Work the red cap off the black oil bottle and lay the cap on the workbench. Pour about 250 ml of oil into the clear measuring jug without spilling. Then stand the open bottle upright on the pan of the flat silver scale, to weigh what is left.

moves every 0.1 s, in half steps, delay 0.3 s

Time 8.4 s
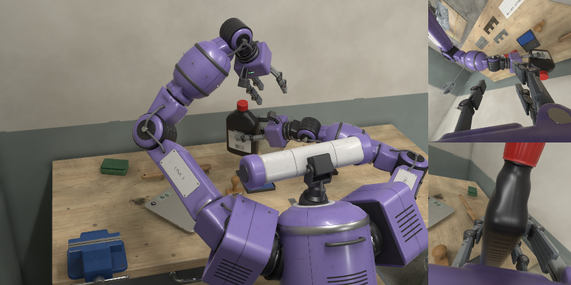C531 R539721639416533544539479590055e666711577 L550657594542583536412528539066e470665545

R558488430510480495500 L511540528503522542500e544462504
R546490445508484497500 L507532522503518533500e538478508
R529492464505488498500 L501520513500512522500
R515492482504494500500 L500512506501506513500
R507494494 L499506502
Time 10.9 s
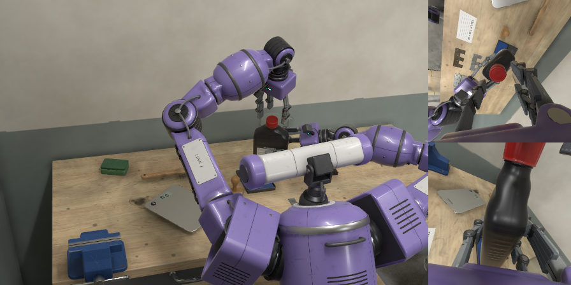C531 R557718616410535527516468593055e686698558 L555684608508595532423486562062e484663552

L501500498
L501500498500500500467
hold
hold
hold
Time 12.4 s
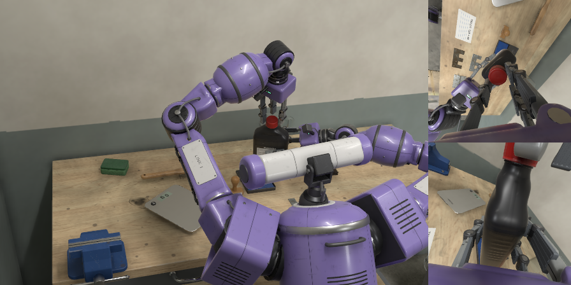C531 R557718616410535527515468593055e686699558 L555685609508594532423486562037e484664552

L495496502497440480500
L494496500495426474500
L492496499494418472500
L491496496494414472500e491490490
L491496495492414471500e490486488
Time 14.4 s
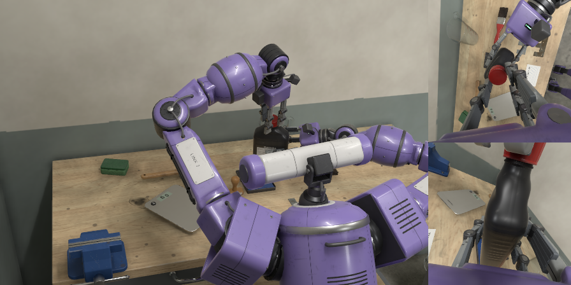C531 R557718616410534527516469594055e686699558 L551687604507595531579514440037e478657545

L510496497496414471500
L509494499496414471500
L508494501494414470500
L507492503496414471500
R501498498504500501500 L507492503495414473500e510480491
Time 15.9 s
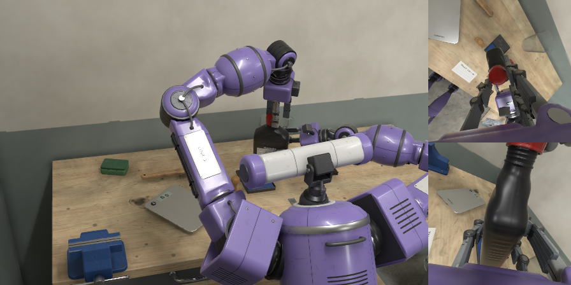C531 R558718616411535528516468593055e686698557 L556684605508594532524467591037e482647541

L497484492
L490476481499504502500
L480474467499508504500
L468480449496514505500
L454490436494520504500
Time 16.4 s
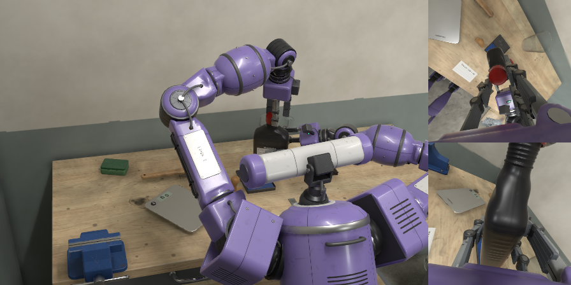C531 R558718616410535528516467593055e686698557 L555680602508595531527468591037e482646539

L444506428492524505500
R497496501499500502500 L441524424489528507500
R498496510495502502500 L447542431488530508500e444522462
R497496518490504503500 L454560440488530508500
R496494528487506506500 L461576449488530508500
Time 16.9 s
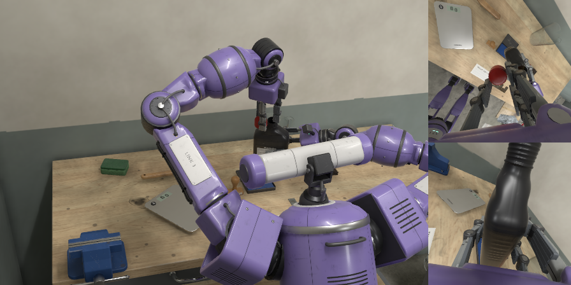C531 R557718616410534528516468593055e686698557 L542680586509596525545473585037e468648530

R493496536482508508500 L465588457488530508500
R493494542479508509500 L468594460489530507500
R492494544477510510500 L470596461491530507500
R492494544477510510500 L472596460491530507500e470536484
R493496542478510509500 L472594460491530507500
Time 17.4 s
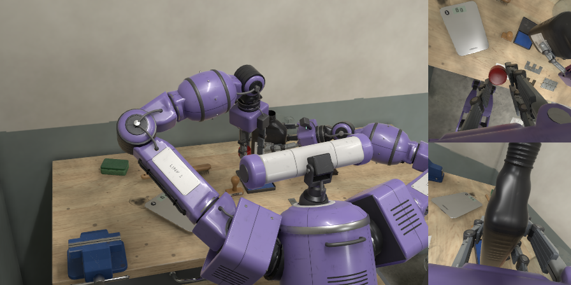C531 R556718625410534527523484596055e682703563 L531702572507599513569485571037e455658523

R494498545478510509500 L470594461491528507500
R494500545477510510500 L471596463491528507500
R492502544475510510500 L475596469492524505500
R492504544476510508500 L481596476494518504500e487532500
R495504543478510509500 L487596482497512503500
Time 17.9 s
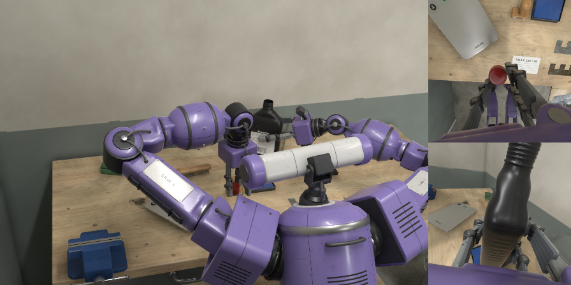C531 R553718638410533527532509594055e676708569 L523729562502600503587496549037e447669520

R495502537479510509500 L493592489499506502500
R495502530485508507500 L498580495
R496498522490506505500 L501564498
R498498510494504504500 L501544498
R501496503 L501528498
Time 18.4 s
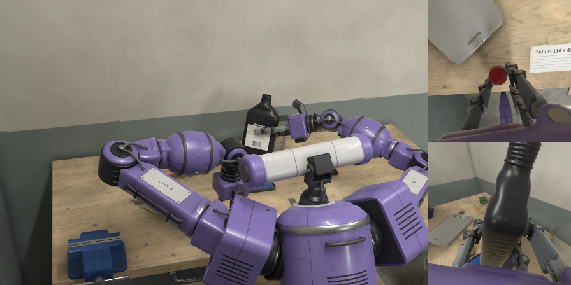C531 R551720649410532528538531587055e669712575 L520755558500600500592500540037e445680523

R503496499499500502500 L500516500
L500508500500500500525
L500504500
hold
R501494498500500500500
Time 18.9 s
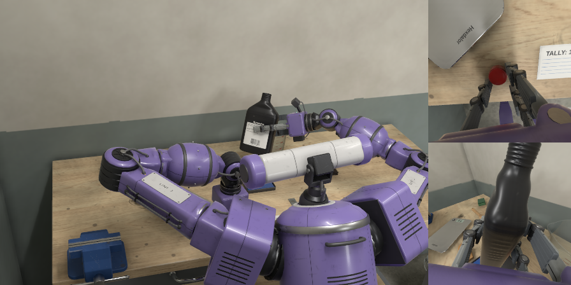C531 R551720651410532528539534585055e668712576 L520763558500600500592500540037e445684524

hold
hold
hold
hold
R500500500497500503500 L501486498
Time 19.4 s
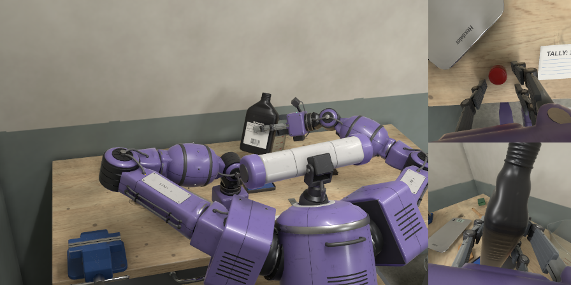C531 R551720651410532528539534585055e668712576 L520763558500600500592500540062e445684524

R502508501494500504500 L501470498e502480494
R503516503487500506500 L501448498e500468487
R505522508482500508500 L496430499e499466480
R507524511479500511500 L485420501499502502500e494466472
R507522511475500514500 L471418504501502503500e491468462
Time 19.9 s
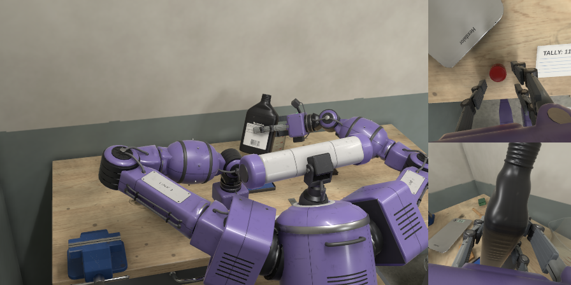C531 R552723652409532526538542583055e667714576 L520755558500600500592500540062e445680523

R506514513474500514500 L448428506503504503500e485478449
R507508515474502512500 L429440507502506505500e478484438
R507502515474502512500 L413450510502506507500
R507502515474500512500 L405458509503506508500
R508492518474500514500 L402460510503506508500
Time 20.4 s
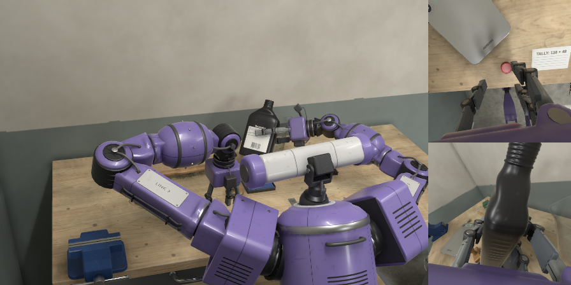C531 R554729656405526519532565570055e663721577 L507735560497600502593502536062e441673510

R507482515474500514500 L401458512505506508500
R507480511474502512500 L401458512505506508500
R503484503474502512500 L402458510505506510500
R498494495474500514500 L402458510505508510500
R497506492474500514500 L401460512503508508500
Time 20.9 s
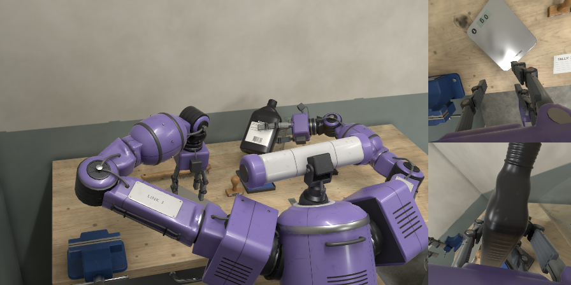C531 R555727660403519513523583550055e659723580 L479723563491599507595507531062e436674492

R497514490474500512500 L401460512503506508500
R497514490474500512500 L401458512505506510500
R497502492476500512500 L401458512505506510500
R498486495478500513500 L401458512505506508500
R499480497481500510500 L401458512505506508500
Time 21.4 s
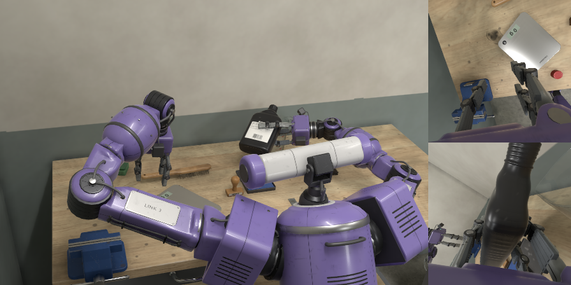C531 R554730658401511509513595527055e658728579 L452712566485598511596512524062e434675483

R499484497485500507500 L401458512505508510500
R501486498490500505500 L401458512505508510500e503490503
R501488498492500503500 L401458512505506510500
R501490498 L403456513507506509500
R501494498497500503500 L405460513505506508500
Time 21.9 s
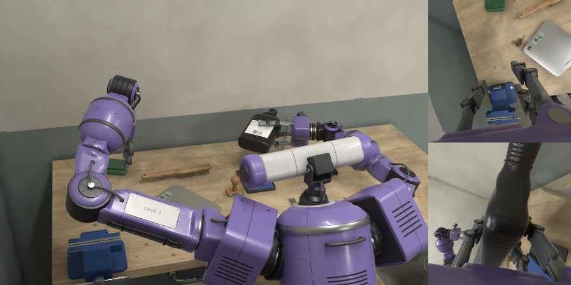C531 R554726658400505508506599513055e657728579 L427701569480597515597517518062e435674482

R501494498 L419466512505506510500
L434472511
L456478509504502506500
R500494500499500502500 L474486505502502505500
L489494502
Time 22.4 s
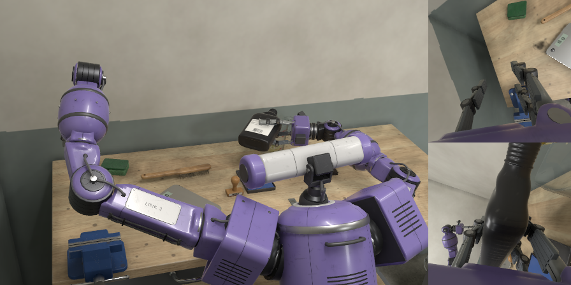C531 R554726658400504508505599511055e657728579 L402691572475595521597522514062e435673487

hold
hold
hold
hold
hold
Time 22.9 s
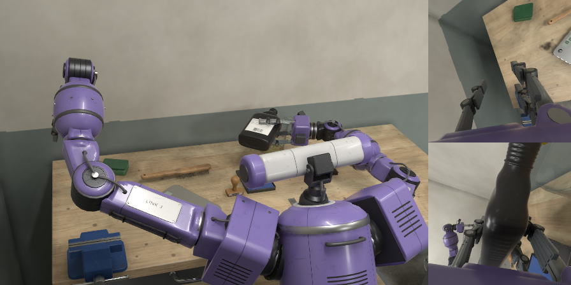C531 R554725658400504508505599510055e657728579 L399690573474594521596524513062e436672488

R501494498497500501500
R501492498495500502500
R501490498
hold
R500494500499500502500
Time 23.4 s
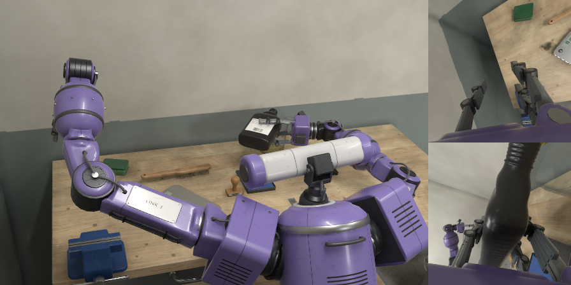C531 R554725658400504508504600509055e657728579 L399690573473594521596524513062e436672488

hold
R501496498499500502500
R501496498497500501500
hold
R498494499499500502500
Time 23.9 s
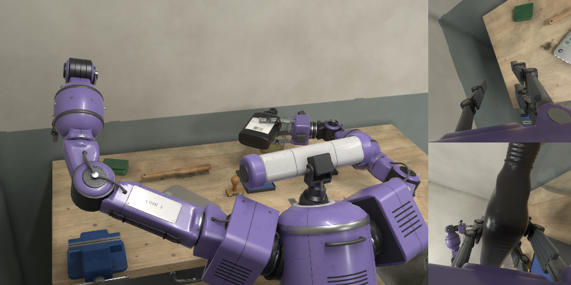C531 R554724658400503508504600508055e657728579 L399690573473594521596524513062e436672488

hold
R501496498499500502500
hold
hold
hold
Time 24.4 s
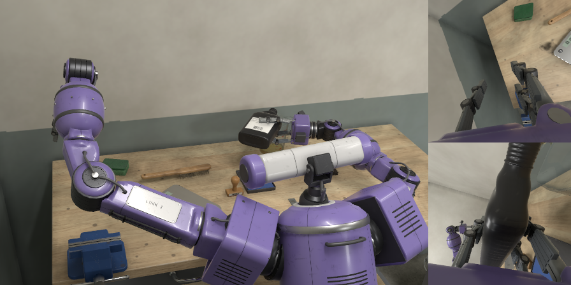C531 R554724658400503508503600506055e657728579 L399690573473594521596524513062e436672488

hold
R500496500
R500494500499500502500
hold
hold
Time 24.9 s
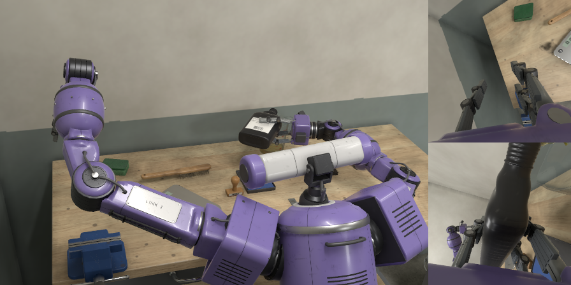C531 R554724658400502508503600506055e657728579 L399690573473594521596524513062e436672488

hold
hold
hold
hold
hold
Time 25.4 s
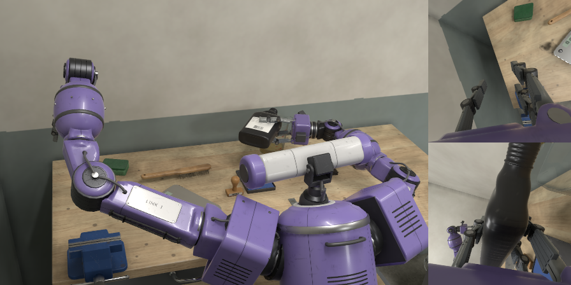C531 R554724658400502508503600506055e657728579 L399690573473594521596524513062e436672488

hold
hold
hold
hold
hold
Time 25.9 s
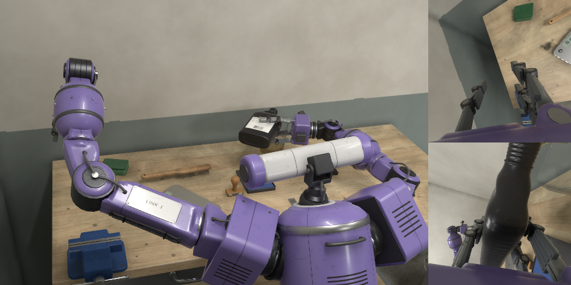C531 R554724658400502508503600506055e657728579 L399690573473594521596524513062e436672488

hold
R501498498
R501502498503500499500
R500508500508500497500
R500512500515500493500
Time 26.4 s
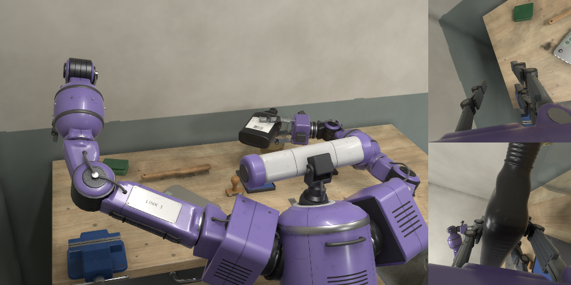C531 R554724658400502508503600506055e657728579 L399690573473594521596524513062e436672488

R500514500522500491500
R501512503528500489500
R503506503530500488500
R504496506531500486500
R505490508531500486500
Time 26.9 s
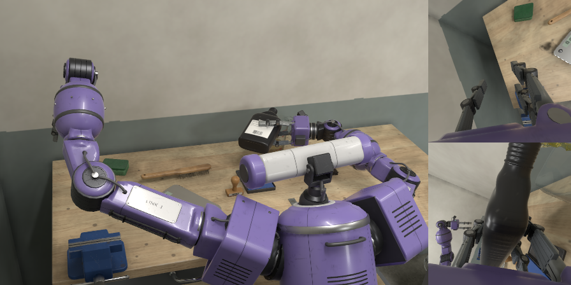C531 R554728658401510509512596526055e657728579 L399690573473594521596524513062e436672488

R502490505530500488500
R501498498530500488500
R497502490531500486500
R495504485531500486500e520484493
R493502480532498489500
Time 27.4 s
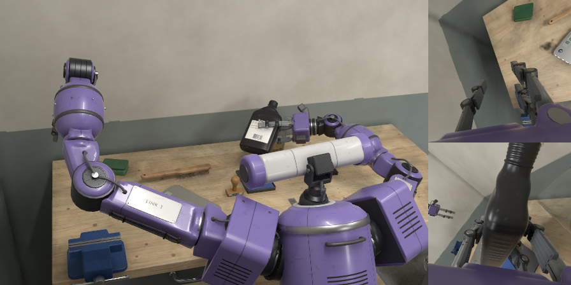C531 R555727659403520513524582552055e659724579 L399690573473594521596524513062e436672488

R491498478532498489500
R491486478531500486500
R491478478531500486500
R488468476530498488500
R483466472528498489500
